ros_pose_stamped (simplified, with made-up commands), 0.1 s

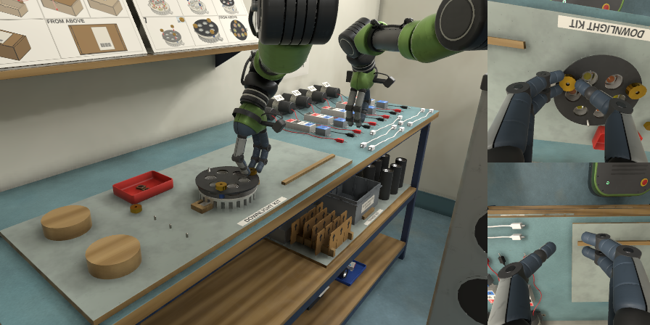R 303 -427 132, -1 0 -100, -8 100 0, 36, tips 0 -27 146, 12 26 147, -12 26 147. L 392 -57 77, -1 -3 -100, -4 100 -3, 15, tips 0 17 145, 12 -15 146, -12 -15 147. Base. Camera -129 582 425, 60 -71 -38, -76 -65 0
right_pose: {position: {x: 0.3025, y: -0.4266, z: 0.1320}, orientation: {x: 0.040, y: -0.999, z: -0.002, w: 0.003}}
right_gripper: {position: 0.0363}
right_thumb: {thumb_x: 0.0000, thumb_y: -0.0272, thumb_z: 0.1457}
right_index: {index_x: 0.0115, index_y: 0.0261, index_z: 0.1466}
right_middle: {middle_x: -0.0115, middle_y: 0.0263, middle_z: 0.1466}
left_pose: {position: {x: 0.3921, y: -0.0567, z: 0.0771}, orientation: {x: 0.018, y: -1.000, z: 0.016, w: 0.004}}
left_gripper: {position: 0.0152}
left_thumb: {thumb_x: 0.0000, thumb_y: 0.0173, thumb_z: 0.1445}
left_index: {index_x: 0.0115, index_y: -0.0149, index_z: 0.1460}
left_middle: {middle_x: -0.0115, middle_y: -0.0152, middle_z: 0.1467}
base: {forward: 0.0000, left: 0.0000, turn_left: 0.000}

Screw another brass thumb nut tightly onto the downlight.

right_pose: {position: {x: 0.3025, y: -0.4267, z: 0.1320}, orientation: {x: 0.040, y: -0.999, z: -0.002, w: 0.003}}
right_gripper: {position: 0.0365}
right_thumb: {thumb_x: 0.0000, thumb_y: -0.0278, thumb_z: 0.1457}
right_index: {index_x: 0.0115, index_y: 0.0260, index_z: 0.1466}
right_middle: {middle_x: -0.0115, middle_y: 0.0267, middle_z: 0.1468}
left_pose: {position: {x: 0.3939, y: -0.0570, z: 0.0776}, orientation: {x: -0.325, y: -0.946, z: 0.007, w: 0.002}}
left_gripper: {position: 0.0008}
left_thumb: {thumb_x: 0.0000, thumb_y: 0.0066, thumb_z: 0.1407}
left_index: {index_x: 0.0115, index_y: -0.0065, index_z: 0.1431}
left_middle: {middle_x: -0.0115, middle_y: -0.0060, middle_z: 0.1435}
base: {forward: 0.0001, left: 0.0000, turn_left: 0.000}
